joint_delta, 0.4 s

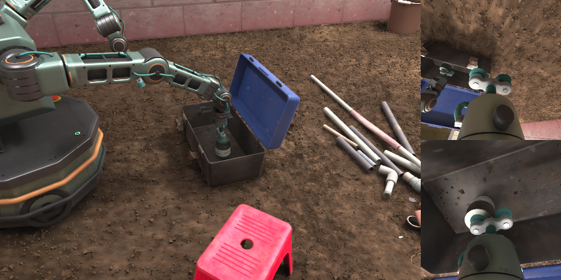R joints 88 4 5 37 9 -50 7, 702 -288 105, 0 -1 -100, 30 95 -1, 0. L joints 127 0 42 114 31 2 0, 502 22 284, 32 -15 -94, 30 95 -5, 40. Torso joints 29. Camera 10 -1189 904, 47 66 -58, 82 -58 0

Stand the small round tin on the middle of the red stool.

R654513505651512498494500
